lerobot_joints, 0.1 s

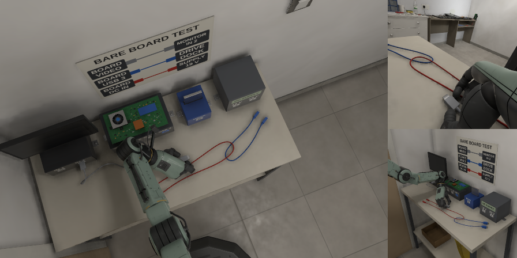R joints -12 36 40 -35 -106 166, 611 -53 -1, 20 -39 -90, -84 -54 5, 16, tips 23 32 128, 23 81 131, 8 52 89, -13 48 80. Torso joints 724. Camera 354 -27 1418, 25 -7 -97, -28 -96 0
{"j1.pos": -11.5, "j2.pos": 36.0, "j3.pos": 39.6, "j4.pos": -35.4, "j5.pos": -106.2, "j6.pos": 166.5, "grip.pos": 14, "thumb_x.pos": 22.5, "thumb_y.pos": 31.6, "thumb_z.pos": 128.3, "index_x.pos": 23.1, "index_y.pos": 81.2, "index_z.pos": 130.6, "middle_x.pos": 8.1, "middle_y.pos": 52.3, "middle_z.pos": 89.4, "ring_x.pos": -13.5, "ring_y.pos": 48.4, "ring_z.pos": 79.9, "t1.pos": 723.9}

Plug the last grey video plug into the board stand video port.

{"j1.pos": -11.5, "j2.pos": 36.0, "j3.pos": 39.7, "j4.pos": -35.4, "j5.pos": -106.2, "j6.pos": 166.5, "grip.pos": 8, "thumb_x.pos": 22.5, "thumb_y.pos": 35.0, "thumb_z.pos": 129.2, "index_x.pos": 24.1, "index_y.pos": 75.9, "index_z.pos": 130.6, "middle_x.pos": 7.3, "middle_y.pos": 52.3, "middle_z.pos": 89.6, "ring_x.pos": -13.5, "ring_y.pos": 48.4, "ring_z.pos": 80.2, "t1.pos": 723.9}
